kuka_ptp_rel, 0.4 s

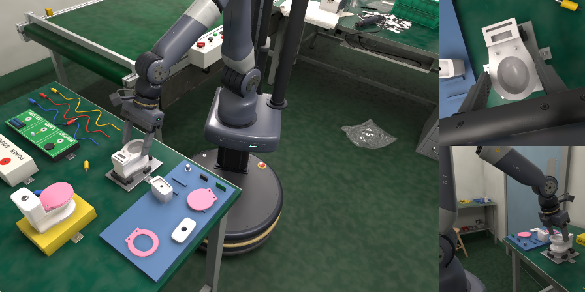R joints 36 17 104 8 35 -17, 429 -248 895, 38 -18 -91, -42 -91 0, 64. Torso joints 385. Base. Camera 1012 57 1513, -71 -8 -69, -17 98 6

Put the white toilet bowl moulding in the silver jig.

PTP_REL {A1 0.39, A2 0.54, A3 1.23, A4 0.67, A5 -1.69, A6 -1.07}
GRIP(53.7)
